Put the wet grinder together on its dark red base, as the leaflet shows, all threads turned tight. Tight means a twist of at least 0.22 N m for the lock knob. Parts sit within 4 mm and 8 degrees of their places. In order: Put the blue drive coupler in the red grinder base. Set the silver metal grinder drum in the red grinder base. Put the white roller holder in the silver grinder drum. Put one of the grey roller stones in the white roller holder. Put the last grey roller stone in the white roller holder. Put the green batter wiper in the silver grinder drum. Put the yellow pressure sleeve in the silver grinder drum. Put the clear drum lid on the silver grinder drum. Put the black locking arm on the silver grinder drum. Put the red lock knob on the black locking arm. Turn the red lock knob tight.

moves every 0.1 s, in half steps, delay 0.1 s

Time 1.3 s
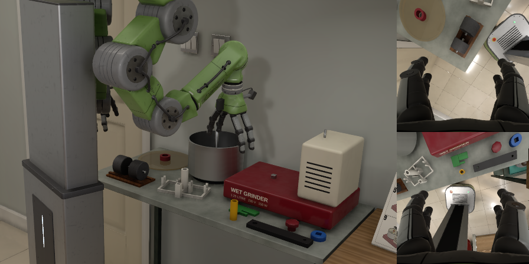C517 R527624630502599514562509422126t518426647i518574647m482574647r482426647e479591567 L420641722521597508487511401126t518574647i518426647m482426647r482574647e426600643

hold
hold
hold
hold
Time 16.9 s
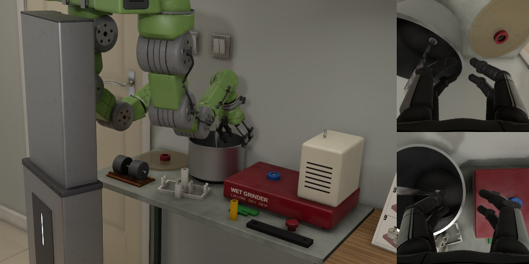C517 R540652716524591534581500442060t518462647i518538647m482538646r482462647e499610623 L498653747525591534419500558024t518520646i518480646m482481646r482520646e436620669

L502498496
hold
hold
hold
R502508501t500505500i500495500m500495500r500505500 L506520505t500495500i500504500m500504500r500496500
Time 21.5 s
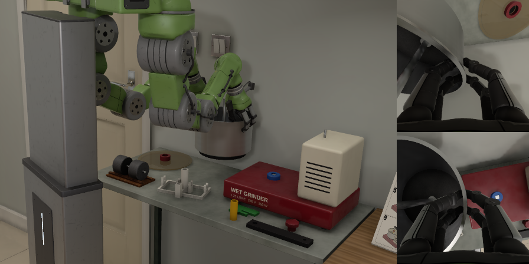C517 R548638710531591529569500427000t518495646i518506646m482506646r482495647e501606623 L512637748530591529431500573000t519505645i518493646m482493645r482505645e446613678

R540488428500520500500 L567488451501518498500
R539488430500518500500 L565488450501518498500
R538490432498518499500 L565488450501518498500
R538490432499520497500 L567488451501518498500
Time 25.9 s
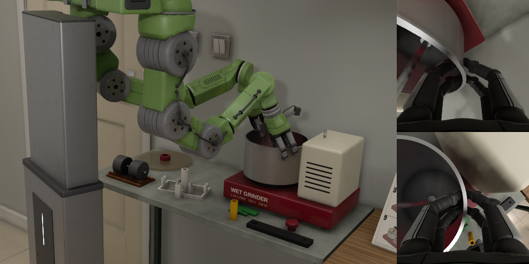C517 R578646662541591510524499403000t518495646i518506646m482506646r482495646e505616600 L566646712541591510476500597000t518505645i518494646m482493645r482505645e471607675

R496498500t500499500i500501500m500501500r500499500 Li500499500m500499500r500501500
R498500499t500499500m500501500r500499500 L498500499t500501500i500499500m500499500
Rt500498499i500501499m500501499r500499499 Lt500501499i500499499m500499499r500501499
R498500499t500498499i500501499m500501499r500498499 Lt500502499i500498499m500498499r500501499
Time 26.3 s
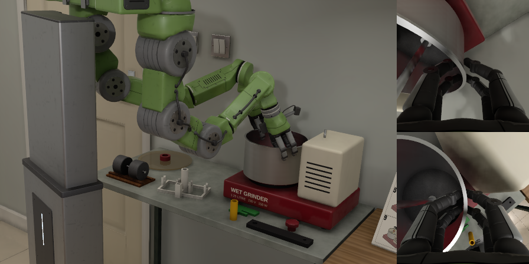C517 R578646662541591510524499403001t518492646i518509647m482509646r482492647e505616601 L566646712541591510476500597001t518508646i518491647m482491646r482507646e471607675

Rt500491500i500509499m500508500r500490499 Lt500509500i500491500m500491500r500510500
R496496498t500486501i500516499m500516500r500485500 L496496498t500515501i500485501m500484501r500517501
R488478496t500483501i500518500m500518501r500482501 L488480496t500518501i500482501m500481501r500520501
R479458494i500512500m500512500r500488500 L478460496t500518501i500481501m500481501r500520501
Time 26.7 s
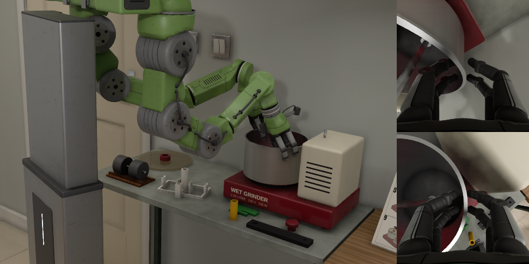C517 R577645662541591510524499403022t518481647i518519646m482519646r482482647e505616601 L565645712541591510475501597022t518519646i518481647m482480646r482519646e471607675

R468442493 L467442495501502498500t500518500i500481500m500481500r500519500
R453438495502500501500 L456436498503504499500t500518500i500481500m500481500r500519500
R430452501504494504500 L432446511506510501500t500516500i500483500m500483500r500517500
R407476507505484507500 L409460526510518503500t500511500m500490500
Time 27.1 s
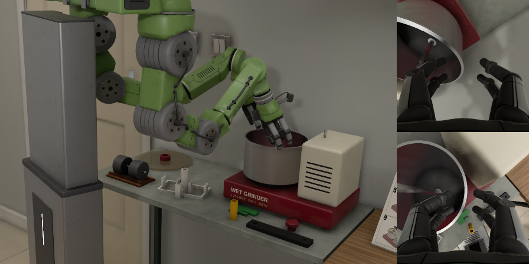C517 R569634661541591511525501403039t518472647i518528646m482527646r482473646e502613600 L557633712542590510478499598067t518542647i518459647m482458647r482541647e468606674

R392504516505472507500 L395480540512528508500m500495500
R383528520507464508500 L387498551513532511500
R383542525507458508500 L387512553513534513500
R386548526506456505500 L389518552513534518500
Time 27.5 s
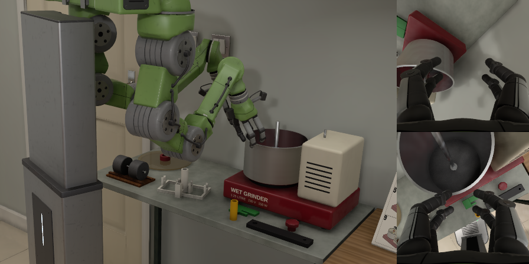C517 R545636665532592524546507411040t518472647i518528646m482527646r482473646e493616593 L534630721540591510499489599083t518550647i518451647m482450647r482549647e455608675

R386550526505454503500 L390524550512530521500
R387550529504454500500 L390528546511528523500
R388548532502452496500 L387532540506526523500
R387546533501450494500 L385534534503524526500
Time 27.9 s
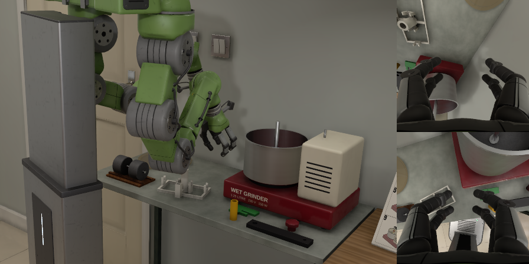C517 R520647672522591536573509432040t518472647i518528646m482527646r482473646e485622584 L510636732528595510523483596083t518550647i518451647m482450647r482549647e445608675

R388548536499450493500 L384538527497524528500
R395552541497454492500 L386542519493522528500
R412560543497470492500 L387546511488520530500
R433566540496486494500 L386550504483520530500
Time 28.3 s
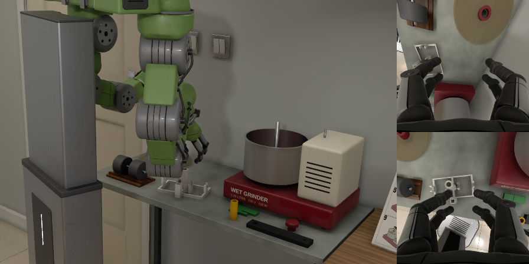C517 R497658681515590540592502461040t518472647i518528646m482527646r482473646e483625582 L484645737511599504542492590083t518550647i518451647m482450647r482550647e437606674

R464558531499494497500 L388552496480520530500
R489544521 L391554490479518530500
R500524509 L391556486477516529500
L394556483479514525500
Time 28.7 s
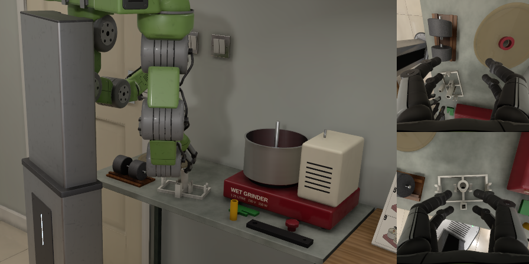C517 R490669687515591539593500465040t518472647i518528646m482527646r482473646e481627586 L460656736490599488553516583084t518550647i518451647m482450647r482550647e433603674

R502498496500500500500 L403554483482510518500
R499498497 L419550484486504511500
L446540487492500507500
L474530489496500503500
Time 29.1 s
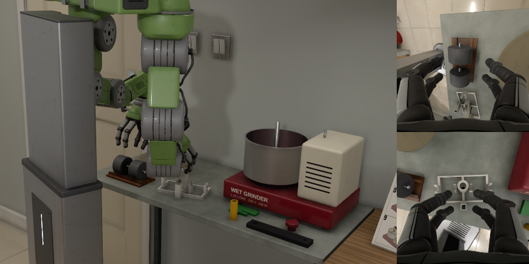C517 R490669687515591540593500465040t518472647i518528646m482527646r482473646e482627587 L440668733478595476555532577084t518550647i518451647m482450647r482550647e430603674

L490518493
R502500496
L499500497
hold
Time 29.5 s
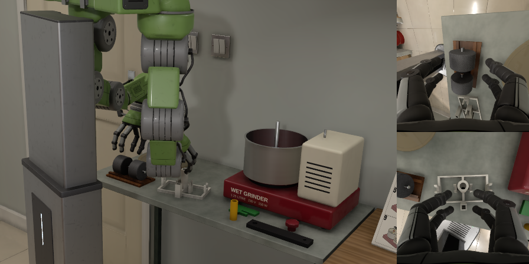C517 R490669687515591539593500464040t518472647i518528646m482527646r482473646e482627587 L438671732478594475555533577084t518550647i518451647m482450647r482550647e429605674

hold
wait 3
R504500497
L499500497
hold
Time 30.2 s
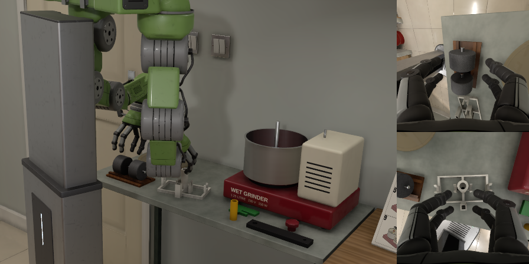C517 R491670687515591539593500465040t518472647i518528646m482527646r482473646e482627587 L438671732477594475555533577084t518550647i518451647m482450647r482550647e429605674

hold
hold
R504518506
R506536514
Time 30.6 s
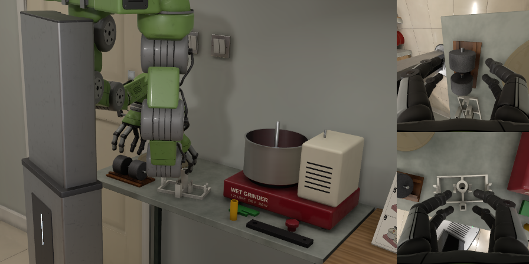C517 R491670688515591540593500465040t518472647i518528646m482527646r482473646e482627587 L438672732477594476555533577084t518550647i518451647m482450647r482550647e429606674

R506538514
R505530512
R504522509
R503516504 L499498497
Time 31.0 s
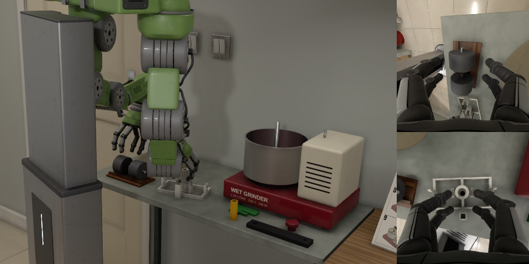C517 R492678691515591539593500464040t518472647i518528646m482527646r482473646e482628589 L438672732477594475555533577084t518550647i518451647m482450647r482550647e429606674

R502508501
hold
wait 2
Rt500510500i500489501
hold
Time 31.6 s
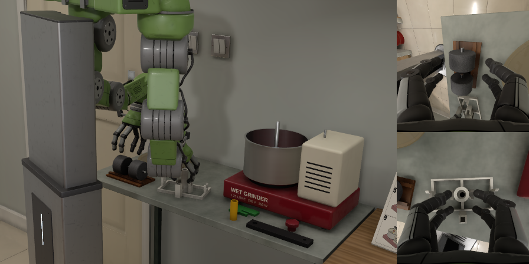C517 R493680692515591539593500464040t518472647i518528646m482527646r482473646e482628590 L438672732477594475555533577084t518550647i518451647m482450647r482550647e429606674

Ri500489500
Rt500504499i500492499
Rt501505498i500489498
Rt501506498i500486497
Rt501507498
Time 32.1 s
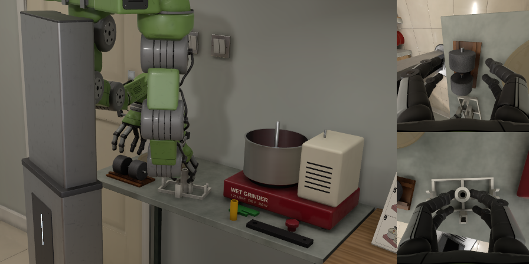C517 R493680692515591539593500464021t519481647i518518648m482527646r482473646e482628590 L438672732477594475555533577084t518550647i518451647m482450647r482550647e429606674

Rt501509497
Rt500510497i500488497
Rt499512496
hold
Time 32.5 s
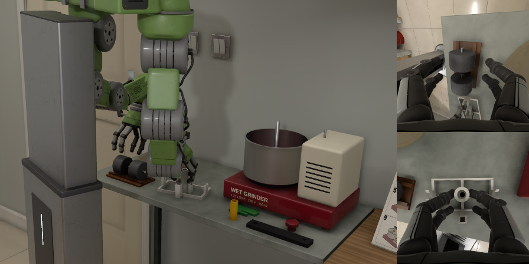C517 R493680692515591539593500465020t519481647i518517648m482527646r482473646e482628590 L438672732477594475555533577084t518550647i518451647m482450647r482550647e429606674

hold
R499478497
R501456498
R505436498
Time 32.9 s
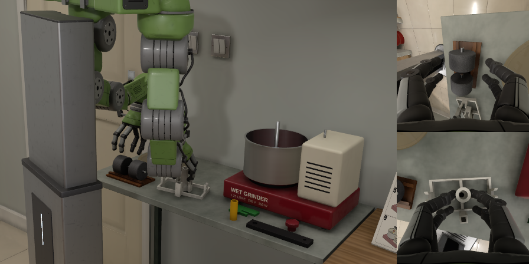C517 R493677692515591540593500465020t518483647i518518649m482527646r482473646e482628590 L438672732477594475555533577084t518550647i518451647m482450647r482550647e429606674

R513422497
R525402499500504500500
R535384502500508500500
R544376502500512500500
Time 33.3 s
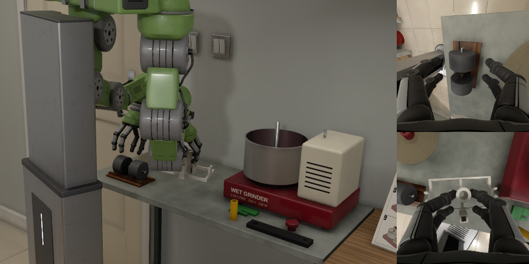C517 R497658692516590540593500463020t518483647i518519649m482527646r482473646e483625592 L438672732477594475555533577084t518550647i518451647m482450647r482550647e429606674

R548374502500514500500
R553376502498516499500
R558380500498518499500
R566384497500516500500
